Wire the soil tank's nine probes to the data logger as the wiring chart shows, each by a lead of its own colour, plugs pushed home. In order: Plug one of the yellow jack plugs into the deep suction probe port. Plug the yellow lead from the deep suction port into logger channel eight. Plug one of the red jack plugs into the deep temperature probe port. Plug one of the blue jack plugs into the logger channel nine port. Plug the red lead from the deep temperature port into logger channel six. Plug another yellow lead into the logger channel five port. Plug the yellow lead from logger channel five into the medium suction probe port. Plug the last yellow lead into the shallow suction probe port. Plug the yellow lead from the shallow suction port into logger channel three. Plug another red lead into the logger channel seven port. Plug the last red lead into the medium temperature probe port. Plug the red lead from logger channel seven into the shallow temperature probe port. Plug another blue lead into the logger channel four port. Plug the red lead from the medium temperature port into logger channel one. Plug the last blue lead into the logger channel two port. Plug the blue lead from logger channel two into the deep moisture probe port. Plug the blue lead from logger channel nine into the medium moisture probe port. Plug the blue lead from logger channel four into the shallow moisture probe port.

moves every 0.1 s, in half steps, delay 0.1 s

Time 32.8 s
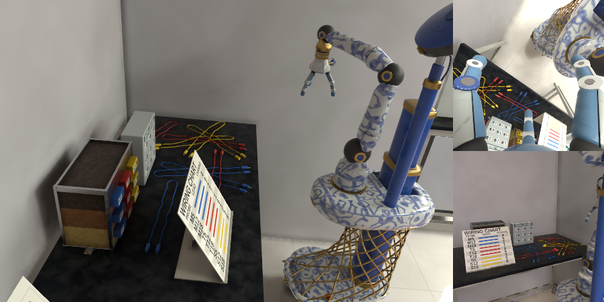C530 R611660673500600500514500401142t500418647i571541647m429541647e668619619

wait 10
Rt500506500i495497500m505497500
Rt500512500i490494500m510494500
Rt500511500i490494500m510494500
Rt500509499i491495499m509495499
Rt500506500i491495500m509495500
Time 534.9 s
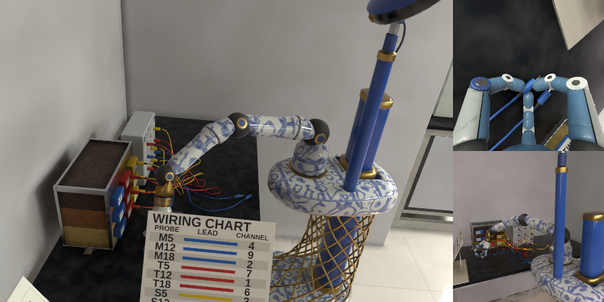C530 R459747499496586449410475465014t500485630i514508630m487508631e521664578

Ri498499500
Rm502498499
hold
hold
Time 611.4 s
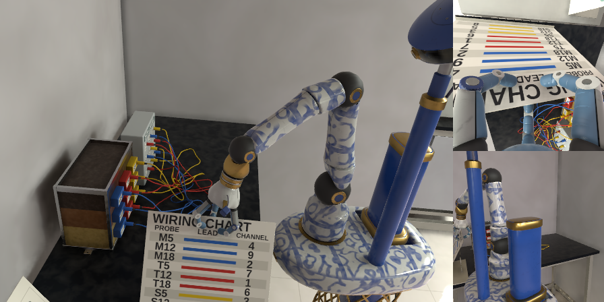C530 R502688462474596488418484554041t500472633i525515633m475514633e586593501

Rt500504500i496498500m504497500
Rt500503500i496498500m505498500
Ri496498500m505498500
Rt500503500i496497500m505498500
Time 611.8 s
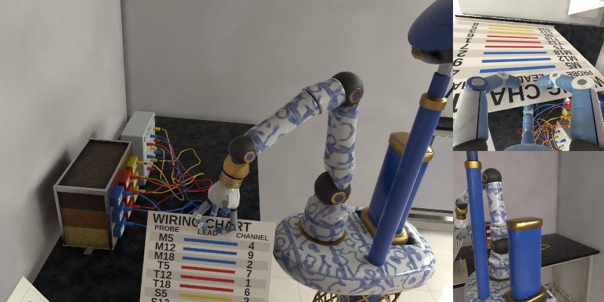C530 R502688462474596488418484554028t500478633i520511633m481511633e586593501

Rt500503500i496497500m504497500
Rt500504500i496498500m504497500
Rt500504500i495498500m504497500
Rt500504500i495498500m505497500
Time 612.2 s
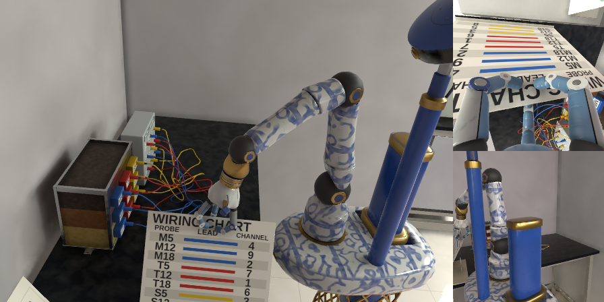C530 R502688462474596488418484554019t500482633i516509633m486508633e586593501

Rt500504500i495497500m505497500
Rt500505500i496497500m500500499
Ri495497500
Rt500506499i495497499
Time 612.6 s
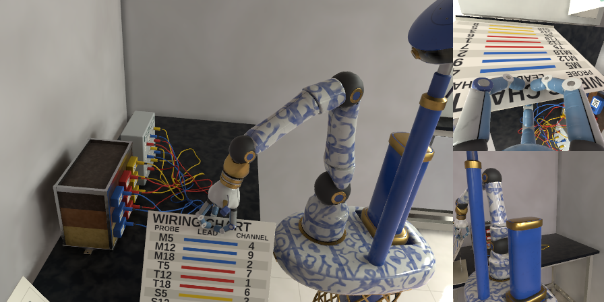C530 R502688462474596488418484554010t500486633i510505633m487507634e586593501

Rt500506499i495497500
Rt500505499
Rt500505499
Rt500502498i497498497m504497497
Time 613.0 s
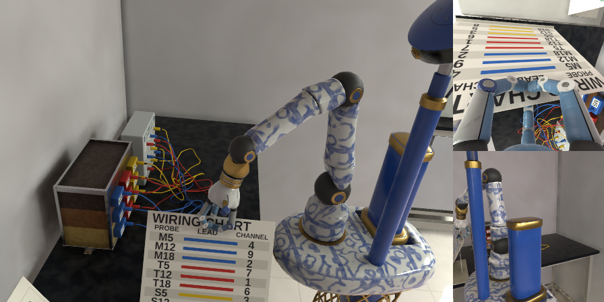C530 R502688462474596488418484554004t500491633i505503633m486508633e586593501

Rt500508493i489494490m513493491
Rt500514488i482489481m520489483
Rt500513490i483490484m518490485
Rt500510492i486492487m516491487
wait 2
R500490482
R498480460
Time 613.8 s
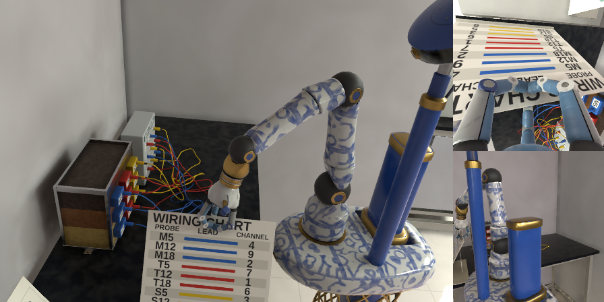C530 R502688462474596487418484554002t500493632i505502632m487507633e586593501

R497474446
R497472440
R497472436m515492488
R495470432
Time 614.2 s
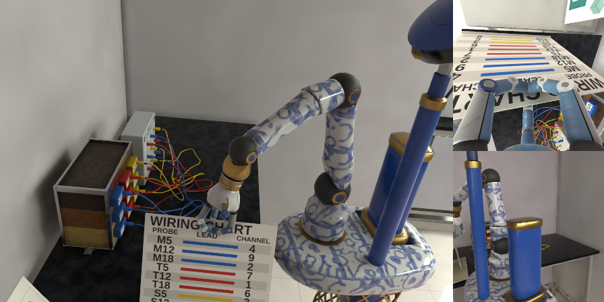C530 R501683450474596488417485554001t500493632i505502632m488506632e582594499

R495458440m514493489
R497444454t500511492i485492487m515492489
R504430476500496502500t500512490i483491484m516491487
R506426492500488502500t500514489i481490482m518490485
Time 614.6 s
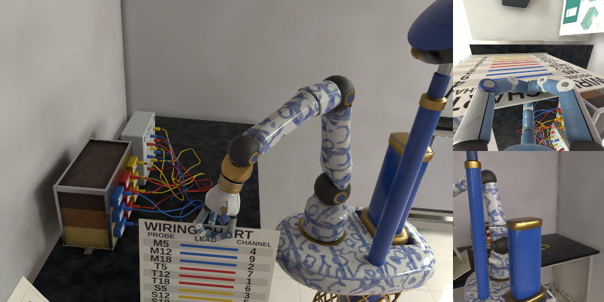C530 R501673439474596488417485554000t500493632i505502632m489506631e580595497

R512448502500472500500t500514488i480489480m518490484
R516478506500458498500
R518494506500452498500
R520498506500450498500
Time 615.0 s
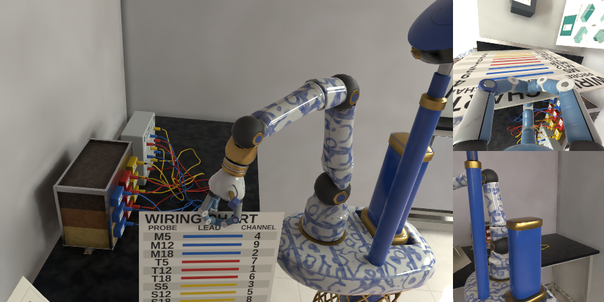C530 R503664439477596482407484533000t500493632i505502632m490505631e584594499

R520500512502450500500
R518500520502450500500
R516500534500450498500
R517500550500450498500
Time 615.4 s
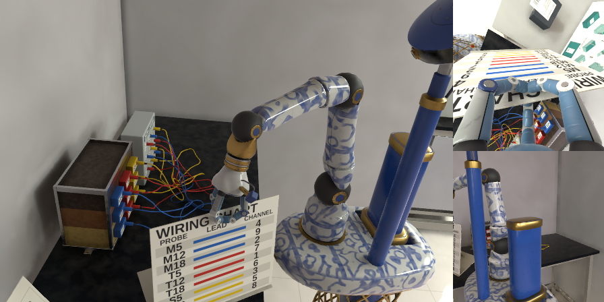C530 R507664441484596476401484502000t500493632i505502632m490505631e586594500

R515498568502452498500
R513498584502452498500
R509498594502456498500
R507498600502460498500
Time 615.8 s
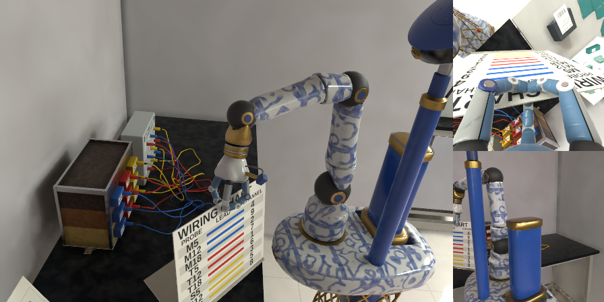C530 R511664457495595471409484463000t500493632i505502632m490505631e591593503

R507498600502464498500
R507498598502468498500
R505498600502468498500
R505498600504468498500
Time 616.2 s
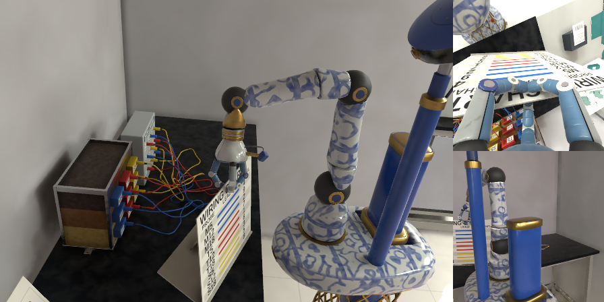C530 R513663478502595470421483441000t500493632i505502632m490505631e592593505

R505498600504468498500
R505500598502468498500
R505510590502470498500
R503524576502474498500
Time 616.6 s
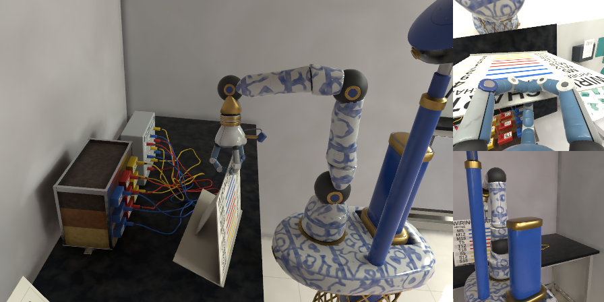C530 R514663499509595471438483424000t500493632i505502632m490505631e589593507

R503540546502484500500
R500552520
R496552504
R486550502i480490480
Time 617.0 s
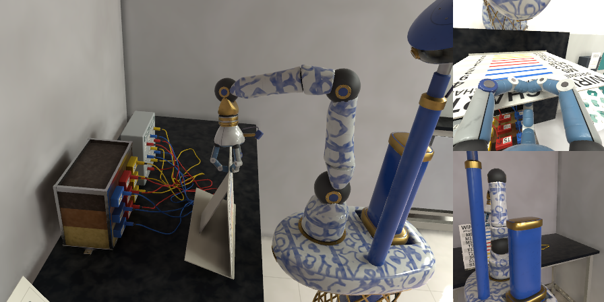C530 R515671507512595473445483418000t500493632i505502632m490505631e586593507

R464538502502500500500
R444526503
R436522503
R440524503
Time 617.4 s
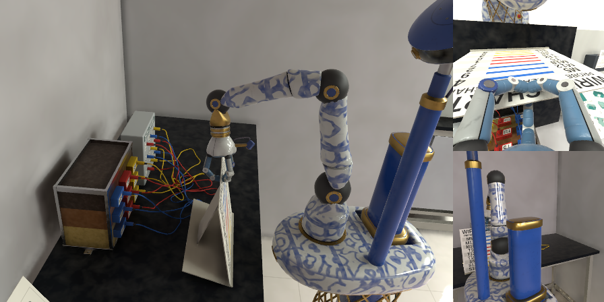C530 R508680508513596473445484418000t500493632i505502632m489505631e577595509

R446526503
R452528503
R456526503
R462522502i480489481m520490483e466516512
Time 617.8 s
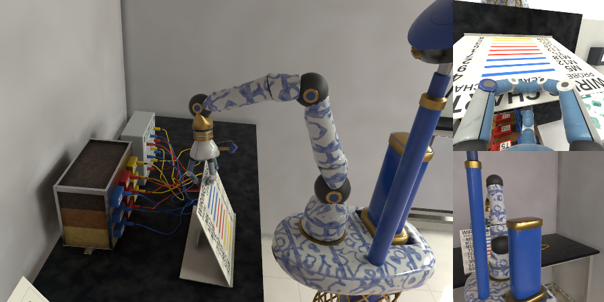C530 R494685508513596473445485418001t500493631i505502631m488506632e562600510

R478514500
R494508500
Rm521489482
hold
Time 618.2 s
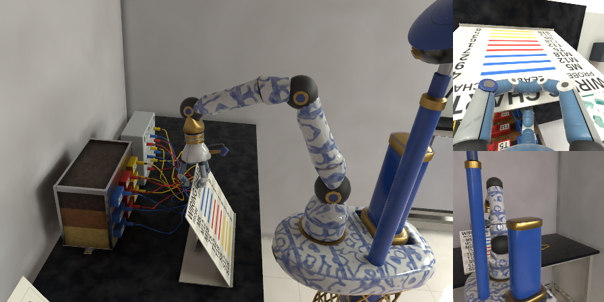C530 R490687508513596473445484418001t500493631i505502631m488506632e559602512

hold
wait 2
Ri481489481m520489482
Rt500506494i489494489m514493488
Rt500490499i506504498m499502496
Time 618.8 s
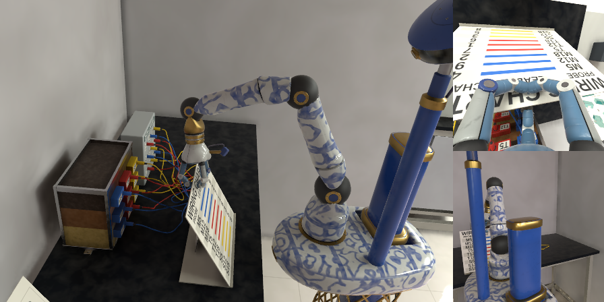C530 R490687508513596473445484418001t500493631i505502631m487506632e559601512

Rt500481503i519511502m489508500
Rt500480503i520512503m487509502
Rt500484502i516510503m488507503
Rt500494500i507504501m495503501
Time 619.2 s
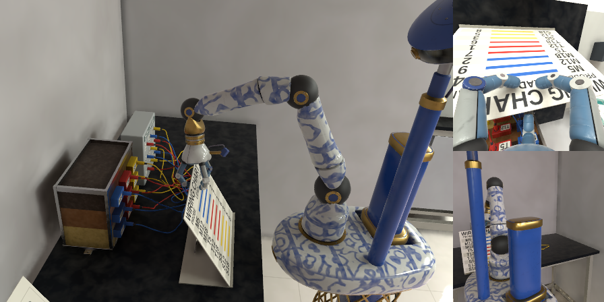C530 R491688509512596473445484418039t500472633i523513632m476514632e560601512

hold
Rt500501500
R500500500
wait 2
R498480506
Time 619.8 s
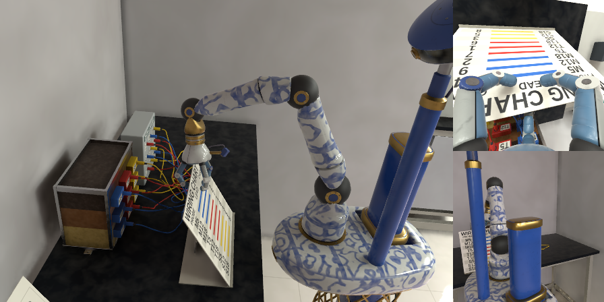C530 R491688509512596473445484418042t500471633i525514633m475515633e560601512

R496460510
R494442516
R500434518t500499500i501501500m499500500
R530436514
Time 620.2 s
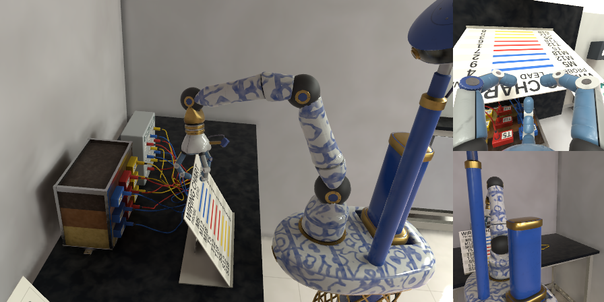C530 R490677512512596474445484418043t500471633i525514633m475515633e562601512

R566444507
R590454501t500499500
R598464497
R592470497
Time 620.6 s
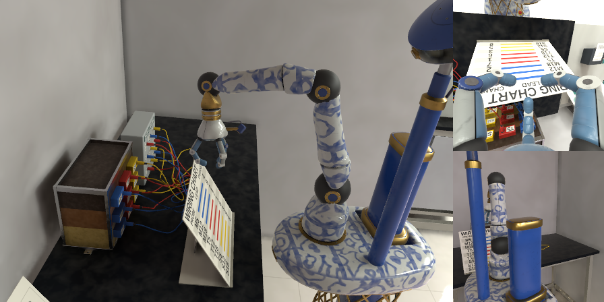C530 R504667512511596474445484418044t500470633i526515633m474515633e573596510

R580472497
R560480497
R542486500
R522492500
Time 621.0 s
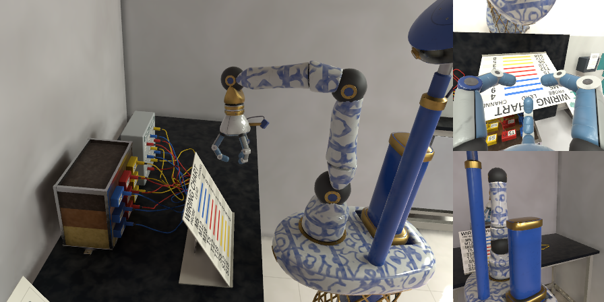C530 R520662511511596474445484418045t500469633i526515633m474515633e592593507

R508498500
hold
hold
hold
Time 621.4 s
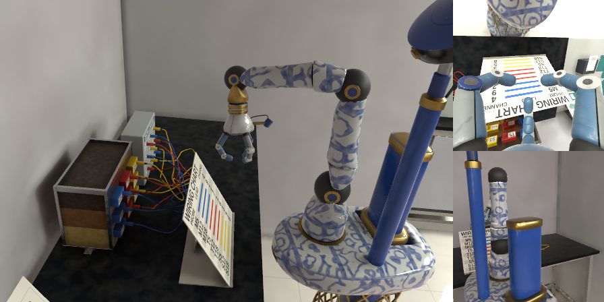C530 R521661511512596474445484418045t500469633i526515633m474515633e593593507

hold
hold
hold
hold
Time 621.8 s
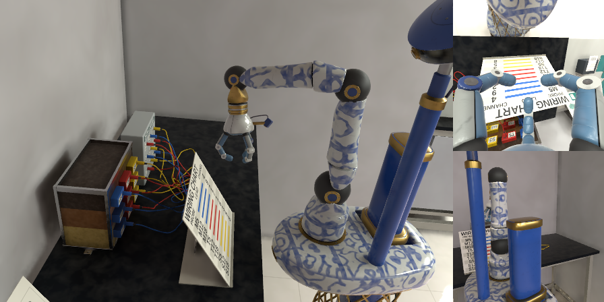C530 R521661511512596474445484418045t500469633i526515633m474515633e593593507

hold
hold
hold
hold
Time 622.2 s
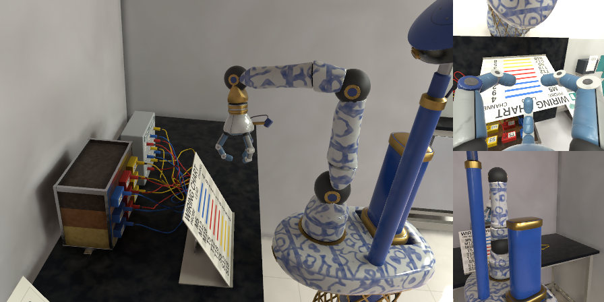C530 R521661511512596474445484418045t500469633i526515633m474515633e593593507

done
